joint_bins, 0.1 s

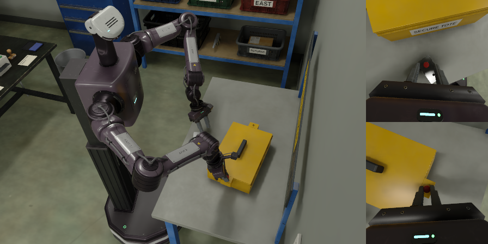R joints 84 48 -104 101 -57 -22 -49, 533 -190 98, 35 5 -94, 13 -99 0, 16. L joints 96 42 -125 121 -43 -23 -59, 410 103 85, 27 -21 -94, -61 -79 0, 38. Torso joints 800. Base. Camera 541 -978 1305, -15 67 -73, 99 14 -7

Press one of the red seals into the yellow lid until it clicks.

130 129 129 131 125 128 130 1 128 128 128 129 128 127 128 87 128 128 128 128
